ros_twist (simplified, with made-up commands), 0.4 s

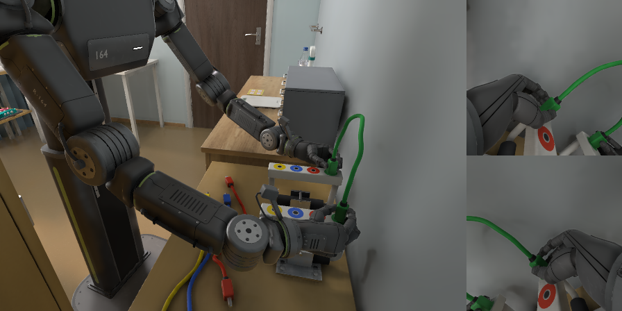R 672 -88 910, 24 96 -13, 97 -24 1, 13, tips 17 26 104, 20 52 106, 0 52 105, -9 36 47, -18 35 43. L 636 91 905, 48 -87 -7, -87 -48 -1, 13, tips 17 -28 104, 19 -54 106, 8 -54 106, -9 -36 47, -18 -35 43. Base. Camera 639 -521 1246, -34 80 -49, 92 40 0

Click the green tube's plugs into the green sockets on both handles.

right_twist: {linear: {x: 0.005, y: -0.002, z: 0.021}, angular: {x: 0.00, y: 0.00, z: 0.00}}
right_gripper: {position: 0.000}
right_thumb: {thumb_x: 0.000, thumb_y: 0.000, thumb_z: 0.000}
right_index: {index_x: 0.000, index_y: 0.000, index_z: 0.000}
right_middle: {middle_x: 0.000, middle_y: 0.000, middle_z: 0.000}
right_ring: {ring_x: 0.000, ring_y: 0.000, ring_z: 0.000}
right_little: {little_x: 0.000, little_y: 0.000, little_z: 0.000}
left_twist: {linear: {x: 0.006, y: 0.003, z: 0.018}, angular: {x: 0.00, y: 0.00, z: 0.00}}
left_gripper: {position: 0.000}
left_thumb: {thumb_x: 0.000, thumb_y: 0.000, thumb_z: 0.000}
left_index: {index_x: 0.000, index_y: 0.000, index_z: 0.000}
left_middle: {middle_x: 0.000, middle_y: 0.000, middle_z: 0.000}
left_ring: {ring_x: 0.000, ring_y: 0.000, ring_z: 0.000}
left_little: {little_x: 0.000, little_y: 0.000, little_z: 0.000}
cmd_vel: {linear: {x: 0.000, y: 0.000}, angular: {z: 0.000}}
